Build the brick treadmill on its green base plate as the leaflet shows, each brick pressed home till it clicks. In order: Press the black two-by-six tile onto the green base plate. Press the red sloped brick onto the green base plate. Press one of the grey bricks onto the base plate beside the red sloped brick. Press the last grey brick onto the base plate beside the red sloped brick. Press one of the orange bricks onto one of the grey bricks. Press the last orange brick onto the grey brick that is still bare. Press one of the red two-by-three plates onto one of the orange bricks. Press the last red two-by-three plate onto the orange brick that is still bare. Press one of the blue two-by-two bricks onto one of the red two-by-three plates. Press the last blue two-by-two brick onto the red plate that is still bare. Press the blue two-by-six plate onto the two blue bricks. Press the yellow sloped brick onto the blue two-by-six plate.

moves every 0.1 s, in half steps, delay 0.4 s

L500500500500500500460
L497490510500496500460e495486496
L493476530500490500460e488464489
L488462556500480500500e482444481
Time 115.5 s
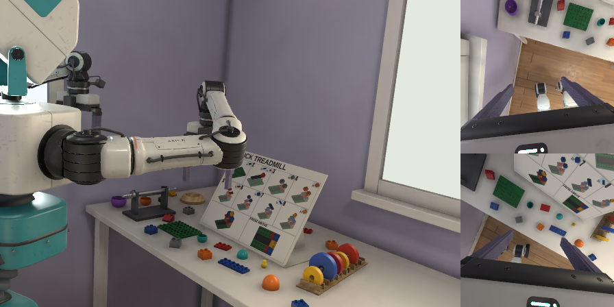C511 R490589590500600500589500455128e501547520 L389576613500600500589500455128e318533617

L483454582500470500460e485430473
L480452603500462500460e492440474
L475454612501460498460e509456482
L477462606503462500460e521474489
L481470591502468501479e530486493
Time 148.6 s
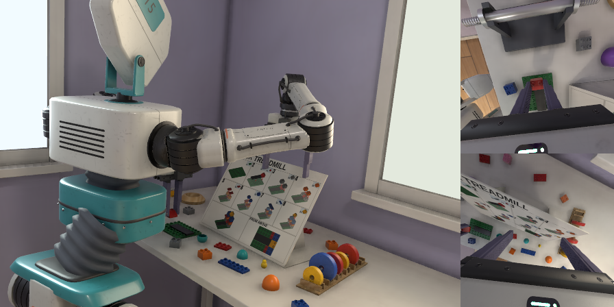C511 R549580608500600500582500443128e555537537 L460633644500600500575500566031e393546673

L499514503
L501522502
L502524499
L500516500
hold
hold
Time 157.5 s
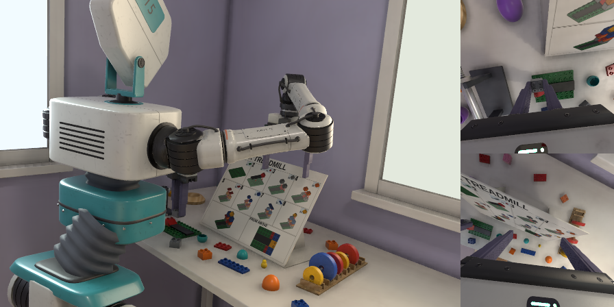C511 R549580608500600500582500443128e555537537 L466633650500600500566500425031e396549672

L501524502
L500516500
L500506500
hold
hold
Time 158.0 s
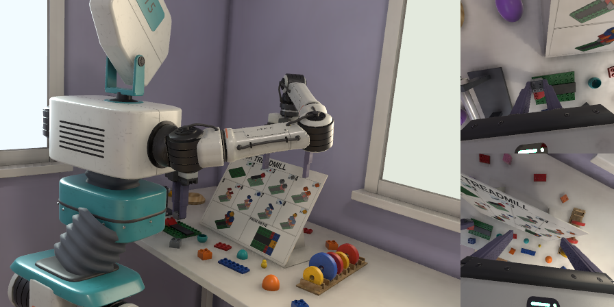C511 R549580608500600500582500443128e555537537 L467636650500600500566500425031e397550672

L500500500
L499502498
L499504498
L500506500
hold
L500504500
L500512500
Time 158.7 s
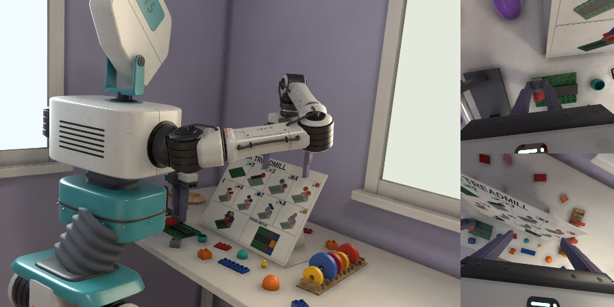C511 R549580608500600500582500443128e555537537 L467638650500600500566500425031e397552672

L500518500
L500518500
hold
L500508500
L500502500
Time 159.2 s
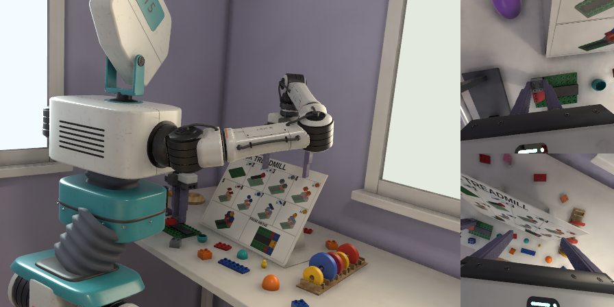C511 R549580608500600500582500443128e555537537 L467639650500600500566500425031e397552672

hold
hold
L500502500500500500515
L500502500500500500510
hold
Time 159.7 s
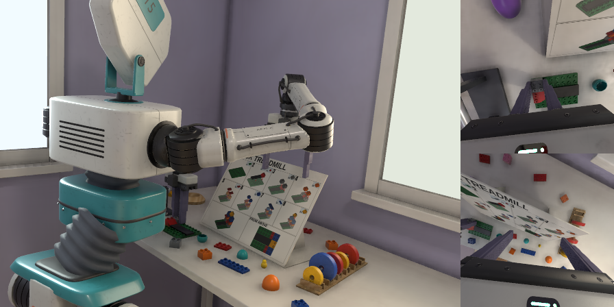C511 R549580608500600500582500443128e555537537 L467640650500600500566500425031e397552672

hold
L500500500
hold
L500494500
L500474500
L499450494500504500506
L499434463500524500500
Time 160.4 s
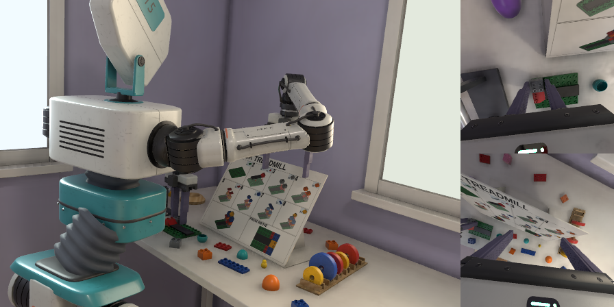C511 R549580608500600500582500443128e555537537 L466640650500600500566500425041e397553672

L503434429501544502500
L503456399501556502500
L504480380500562500500
L503492371498564501500e575488470
L505494374498562501500
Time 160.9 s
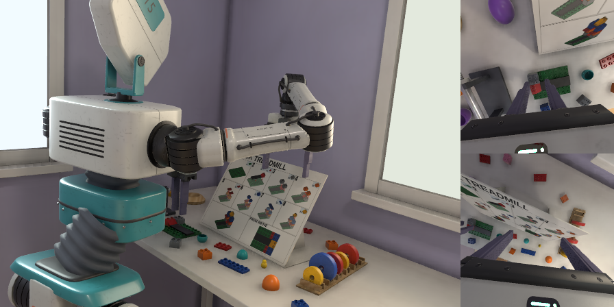C511 R549580608500600500582500443128e555537537 L467629644501600500556500417041e397548672

L505500389498554501500
L503506410498544501500
L501518446500524500500
L502526476
L500520493497500499500
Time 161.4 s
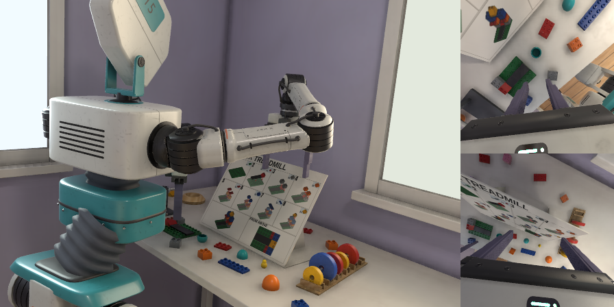C511 R549580608500600500582500443128e555537537 L468624609500600501497501400047e418543664

hold
hold
hold
L500516500
L500536500
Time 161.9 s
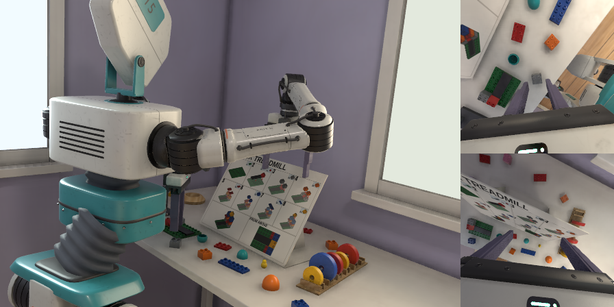C511 R549580608500600500582500443128e555537537 L468628602500600500486500401047e424546660

L500548500
L500550500
L500540500
L500528500
L500514500
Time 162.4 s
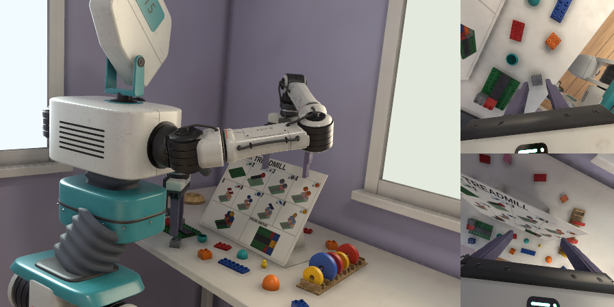C511 R549580608500600500582500443128e555537537 L468635602500600500486500401047e425550660

L500506500
hold
hold
L500500500500500500460
L500500500500500500460
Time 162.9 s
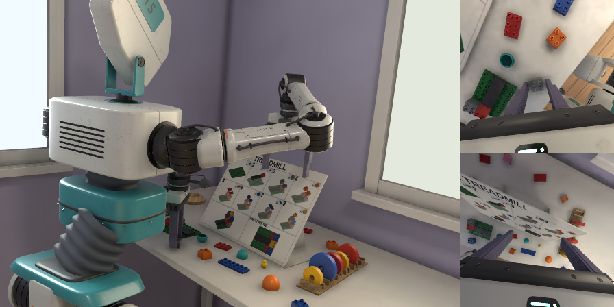C511 R549580608500600500582500443128e555537537 L468641602500600500486500401047e425554660

L500500500500500500460
hold
hold
L500500500500500500468
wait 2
L499478498
L497452502500496500500
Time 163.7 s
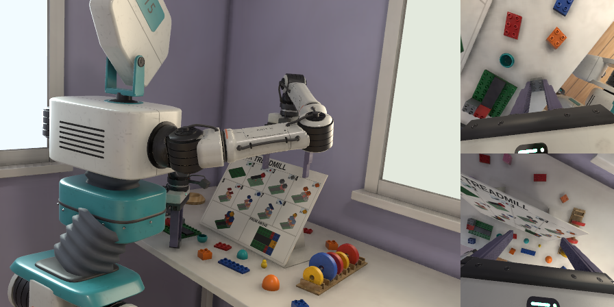C511 R549580608500600500582500443128e555537537 L468641602500600500486500401031e425554660

L490432522500478500500
L481428546500458500500
L470452580501442502500
L461482604499434503500
L459498612498434501500
L458502608500436500500
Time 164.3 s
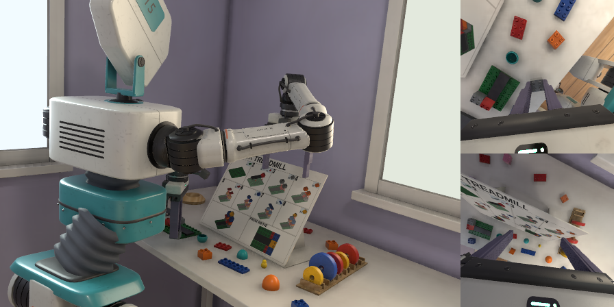C511 R549580608500600500582500443128e555537537 L468632603501600500493500400031e422548662

L465514590503446501500e422496518
L475526568503460501500e448504510
L487532538501478502500
L496532514
L499520503
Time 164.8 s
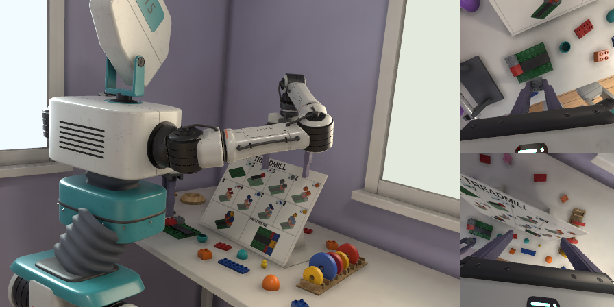C511 R549580608500600500582500443128e555537537 L456626632501600499555499416031e392545673

hold
hold
L502506499
L502514499
L500522500
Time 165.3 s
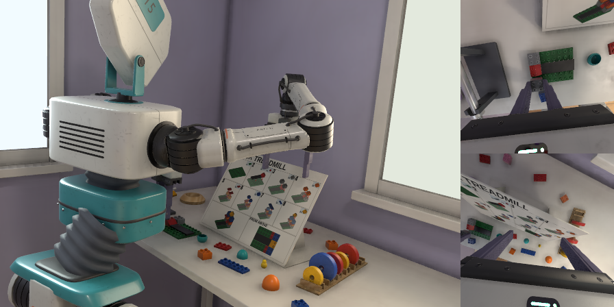C511 R549580608500600500582500443128e555537537 L454633639500600500566500425031e389548673

L500526500
L500518500
hold
hold
hold
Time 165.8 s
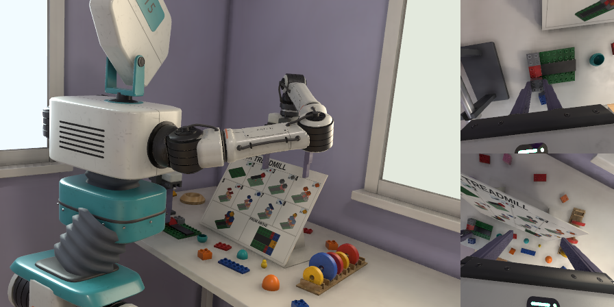C511 R549580608500600500582500443128e555537537 L454637639500600500566500425031e390549673

L501502502
hold
L503504501
L502504499
L500504500
L500504500
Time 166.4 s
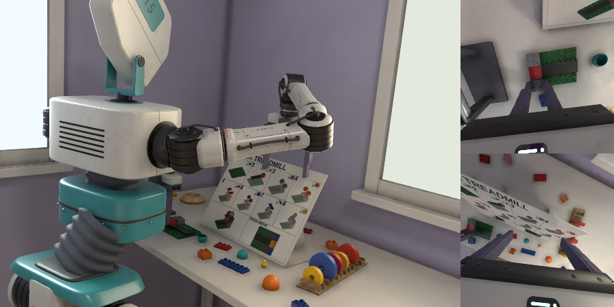C511 R549580608500600500582500443128e555537537 L454638639500600500566500425031e390551673

L500512500
L500518500
L500518500
hold
L500508500
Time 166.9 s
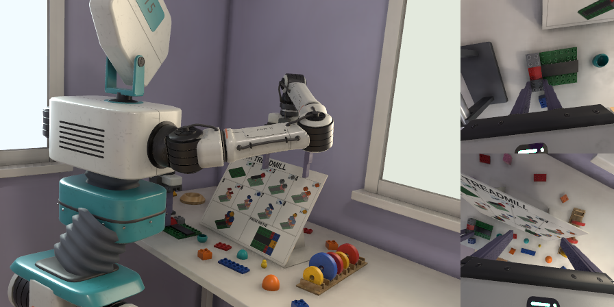C511 R549580608500600500582500443128e555537537 L454639639500600500566500425031e390551673

L500502500
hold
hold
L500502500500500500515
L500502500500500500510
hold
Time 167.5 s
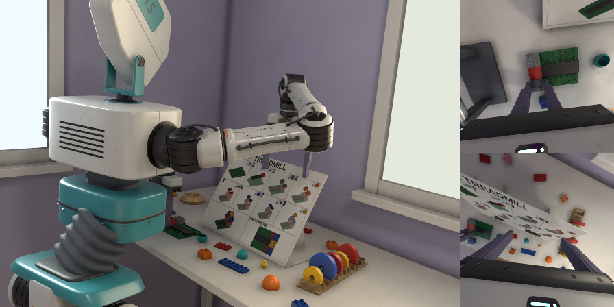C511 R549580608500600500582500443128e555537537 L454640639500600500566500425031e391552673

hold
hold
hold
R497502499500500500460 L500496500
R483516494500496500460e500494488 L499478498
R464534486500490500460e501496478 L501454497
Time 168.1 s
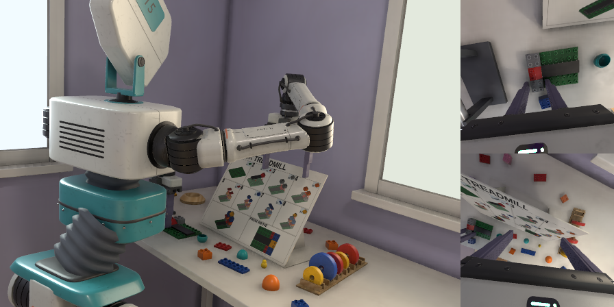C511 R549580608500600500582500443128e555537537 L454640639500600500566500425041e391552673

R443554478500482500460 L508430491
R426568472500474500460 L520416479
R417576469500470500460 L542416461
R416576470501472502460 L558424445e573454478
R426568472499474503479 L564432439
